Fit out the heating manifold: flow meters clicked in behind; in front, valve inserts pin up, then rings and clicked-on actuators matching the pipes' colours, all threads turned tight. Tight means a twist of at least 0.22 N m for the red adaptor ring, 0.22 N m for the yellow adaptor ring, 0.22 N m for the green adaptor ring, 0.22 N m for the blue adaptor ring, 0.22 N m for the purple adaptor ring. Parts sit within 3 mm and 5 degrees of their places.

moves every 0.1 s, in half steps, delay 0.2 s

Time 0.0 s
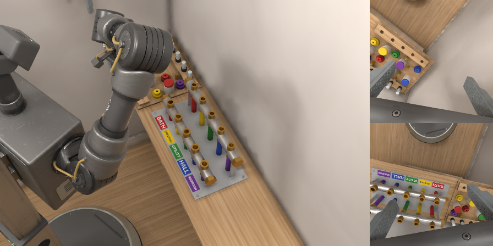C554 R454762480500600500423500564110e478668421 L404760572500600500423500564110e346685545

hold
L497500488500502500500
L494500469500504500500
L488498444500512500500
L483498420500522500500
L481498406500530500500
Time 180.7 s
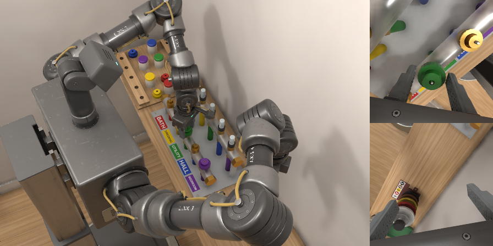C554 R553762390500600500535500594110e532686331 L501829477500600501452501412049e485726527

L500500500500388500500
L500498500500388500500
L500498500500386500500
L500500500500388500500e501508503
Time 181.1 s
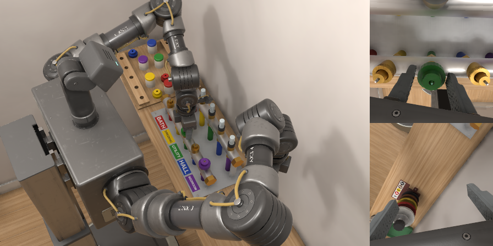C554 R553762390500600500535500594110e532686331 L500829477500600500521500402049e485728528

L498502499500390500500
L500500500500388500500
L500500500498386499500e498506504
L500500500498390499482
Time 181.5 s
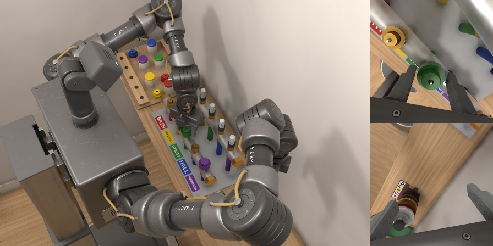C554 R553762390500600500535500594110e532686331 L500829477500600501590500457049e485730528

L500500500500424500500
L500500500500468500500
hold
L500500500500500500500
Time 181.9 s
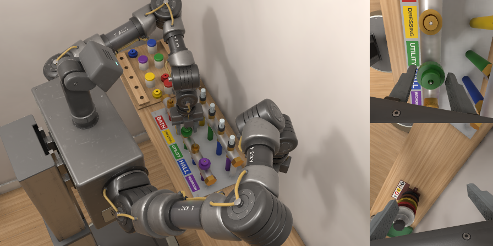C554 R553762390500600500535500594110e532686331 L500829477500600500598500520042e485732529

hold
L500500500500504500500
L500500500500536500500
L500500500500580500500
L500500500500606500500e500488496
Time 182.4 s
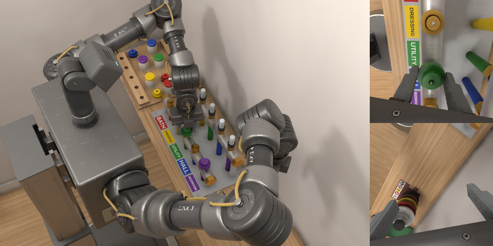C554 R553762390500600500535500594110e532686331 L500829477500600500598500517041e485732529

L500500500500612500500
L500500500500612500500
L500500500500612500500
L500500500500612500500e501488492
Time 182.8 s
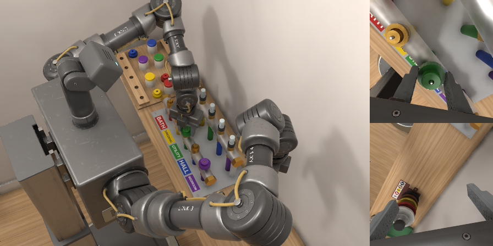C554 R553762390500600500535500594110e532686331 L500829477500600500589500454041e485730529

L500500500501612498500
L500500500501614498500
L500500500501614498500
L500500500500612500500e501488492
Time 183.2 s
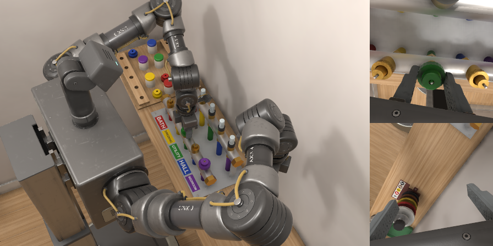C554 R553762390500600500535500594110e532686331 L500829477500600500518500402041e485728528

L500500500501612498500
L500500500501612498500
L500500500503612499500
L500500500503612499500e502488490
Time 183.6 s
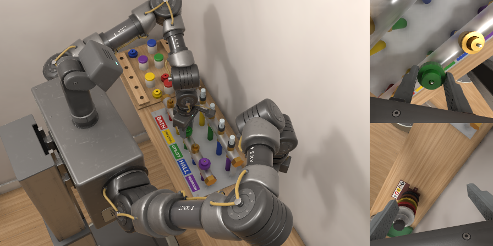C554 R553762390500600500535500594110e532686331 L500829477500600500441500419041e485726527

L500500500501612498500
L500500500501614498500
L500500500501612498500e501488492
L500500500501612498500
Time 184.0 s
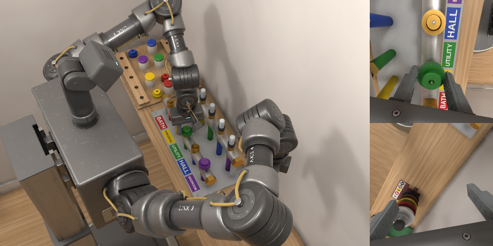C554 R553762390500600500535500594110e532686331 L500829477500600500402500478041e485725526

L500500500501614498500
L500500500501612498500e500486489
L500500500501610498500
L500500500501576498500
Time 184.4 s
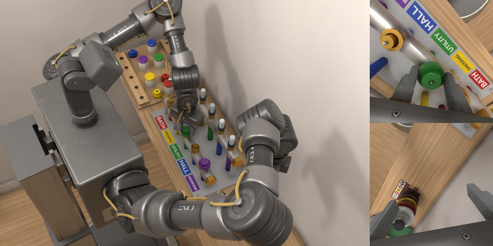C554 R553762390500600500535500594110e532686331 L500829477499600500423499564041e486723524

L500500500499532497500
hold
hold
L500500500498500499510
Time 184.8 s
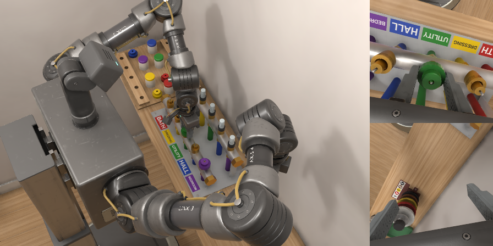C554 R553762390500600500535500594110e532686331 L500829477500600500458499591041e486721523

L500500500498500499508
hold
hold
L500500500500498500500
L500500500500460500500
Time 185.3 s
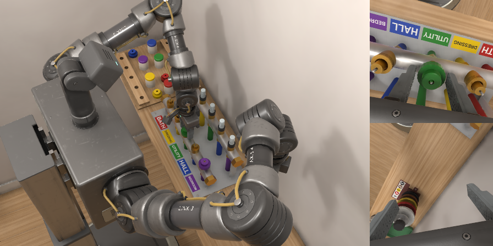C554 R553762390500600500535500594110e532686331 L500829477500600500458500591049e486721523

L500500500500412500500
L500500500500386500500
L500500500500380500500e501506503
L500498500500378500500
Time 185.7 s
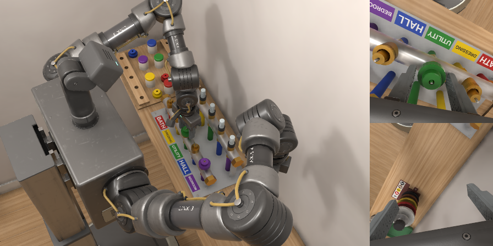C554 R553762390500600500535500594110e532686331 L500829477500600500441500581049e486722524

L500500500500376500500
L500500500500378500500
L500500500500378500500e500508504
L500500500500378500500
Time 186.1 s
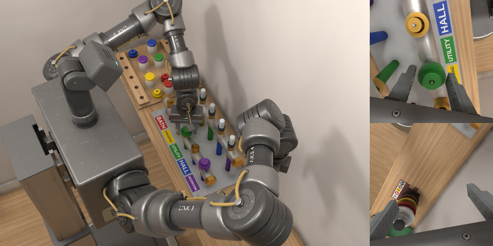C554 R553762390500600500535500594110e532686331 L500829477500600500400500496049e486724525

L500500500500378500500
L500500500500380500500e499506502
L500500500500378500500
L499500502500378500500
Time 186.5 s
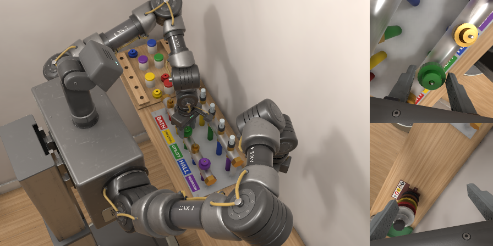C554 R553762390500600500535500594110e532686331 L501829477500600500432500427049e486727527

L498500499500378500500
L500500500501380498500e502506501
L500500500500380500500
L500500500500376500500
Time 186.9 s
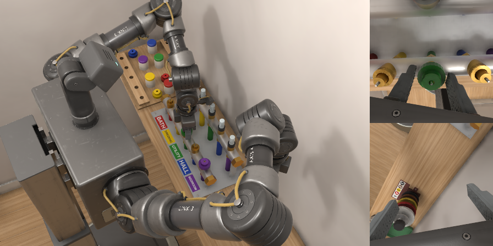C554 R553762390500600500535500594110e532686331 L500829477500600500525500403049e485729528

L500500500500376500500
L500498500500378500500e500504500
L499500502500378500500
L498500499500378500500
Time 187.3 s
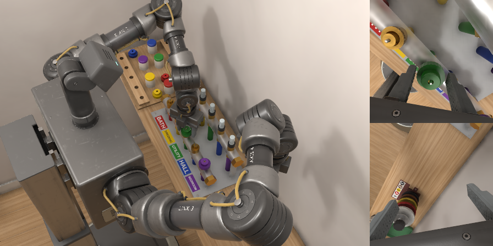C554 R553762390500600500535500594110e532686331 L501829477500600500590500457049e485731529

L498500499498380499482
L500500500500416500500
L500500500500464500500
L500500500
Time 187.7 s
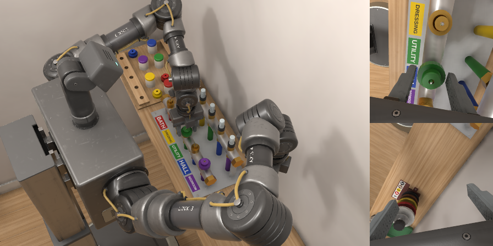C554 R553762390500600500535500594110e532686331 L500829477500600500590500543049e485733530

L500500500500504500500
L500500500500538500500e500492500
L500500500500580500500
L500500500500604500500
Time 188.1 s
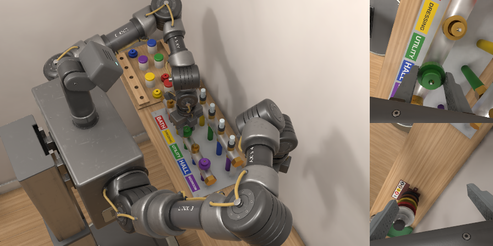C554 R553762390500600500535500594110e532686331 L500829477500600500583500556041e485734530

L500500500500612500500e501488494
L500500500500612500500
L500500500500612500500
L500500500501614498500
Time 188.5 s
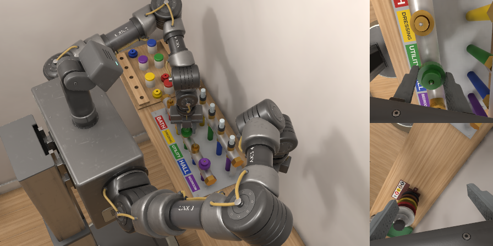C554 R553762390500600500535500594110e532686331 L500829477500600500600500492041e485732529

L500500500501614498500e501486494
L500500500500612500500
L500500500500612500500
L500500500501612498500
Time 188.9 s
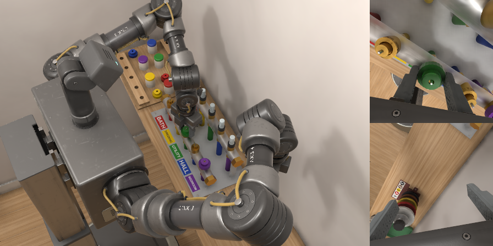C554 R553762390500600500535500594110e532686331 L500829477500600500563500422041e485730528

L500500500501612498500e501490494
L500500500500612500500
L500500500500612500500
L500500500501610498500e500486489
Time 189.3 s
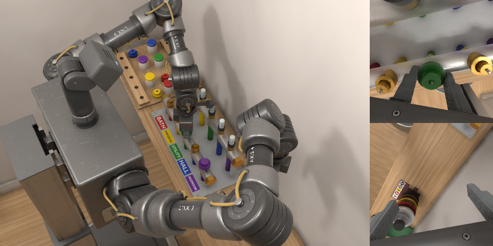C554 R553762390500600500535500594110e532686331 L500829477500600500487500401041e485728528

L500500500501612498500
L500500500501612498500
L500500500501612498500
L500500500501612498500
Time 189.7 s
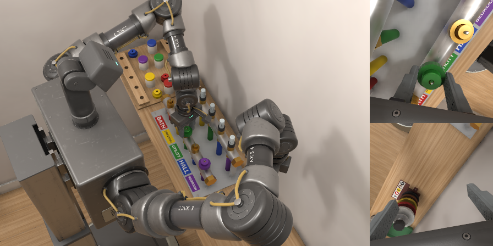C554 R553762390500600500535500594110e532686331 L500829477500600500426500433041e485725526

L500500500501610498500e501488492
L500500500501600498500
L500500500501588498500
L500500500501568498500
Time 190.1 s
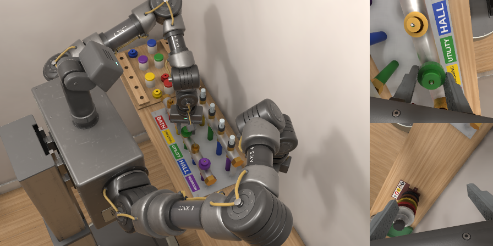C554 R553762390500600500535500594110e532686331 L500829477500600500400500508041e486724525

L500500500501552498500
L500500500501530498500
L500500500500512500500
hold
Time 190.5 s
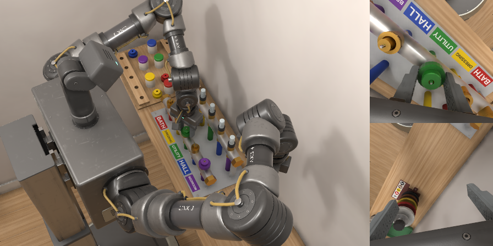C554 R553762390500600500535500594110e532686331 L500829477500600500424500565041e486723524

hold
L500500500500520500500e499492497
L500500500500542500500
L500500500500552500500
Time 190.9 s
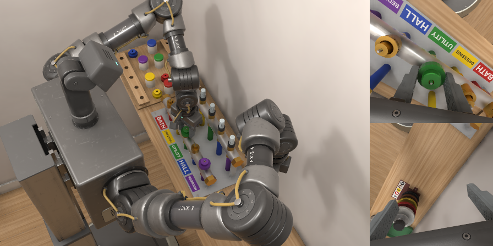C554 R553762390500600500535500594110e532686331 L500829477500600500427500569041e486723524

L500500500500548500500
L500500500500530500500
hold
hold
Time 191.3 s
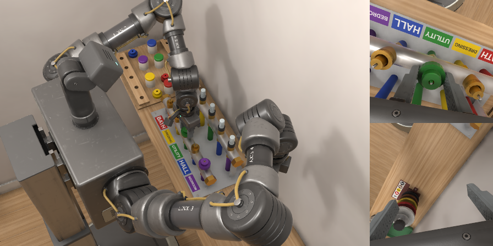C554 R553762390500600500535500594110e532686331 L500829477500600500453500588041e486722523

L500500500500502500510
L500500500500502500509
hold
hold
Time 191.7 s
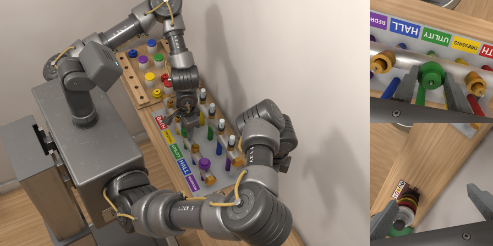C554 R553762390500600500535500594110e532686331 L500829477500600500457500590041e486722523

L500500500500494500500
L500500500500462500500
L500498500500426500500
L500500500498408499500e499504502
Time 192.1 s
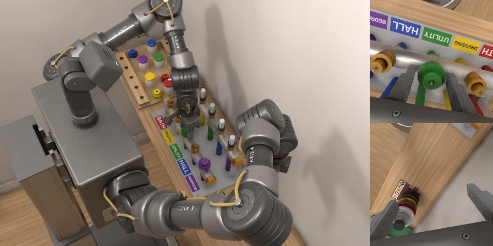C554 R553762390500600500535500594110e532686331 L500829477500600500453500588050e486722523

L500500500498412499481
L500500500500444500500
L500500500500478500500
hold
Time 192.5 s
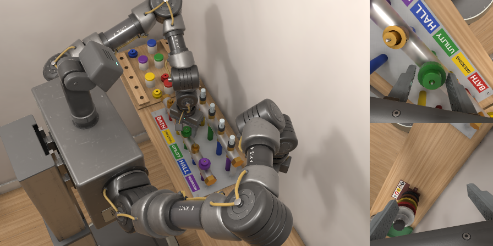C554 R553762390500600500535500594110e532686331 L500829477500600500411500546045e486723524

L500500500500504500500
L500500500500520500500
L500500500500534500500
L500498500500528500500
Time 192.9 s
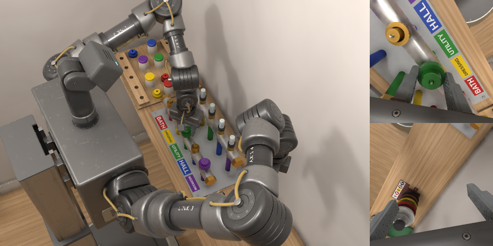C554 R553762390500600500535500594110e532686331 L500829477500600500410500543040e486723524

hold
hold
hold
hold
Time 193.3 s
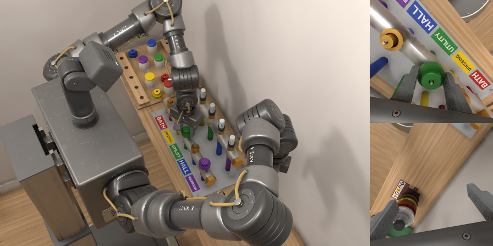C554 R553762390500600500535500594110e532686331 L500829477500600500417500556040e486723524

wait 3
L500496500500522500500
L500496500500538500500
L500496500500532500500
hold
hold
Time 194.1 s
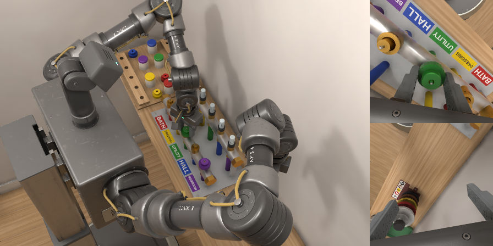C554 R553762390500600500535500594110e532686331 L500829477500600500425500566040e486723524

L500500500500500500500
hold
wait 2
L500500500500500500513
hold
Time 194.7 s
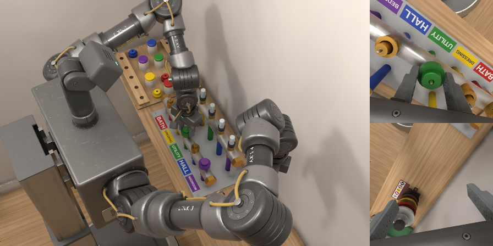C554 R553762390500600500535500594110e532686331 L500829477500600500428500569040e486723524

hold
hold
hold
hold
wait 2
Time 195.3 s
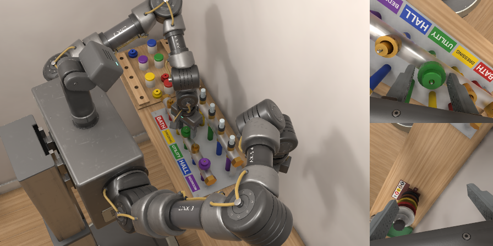C554 R553762390500600500535500594110e532686331 L500829477500600500428500569053e486723524

L498500499500502500500
L498500499501504498500
hold
L499500502
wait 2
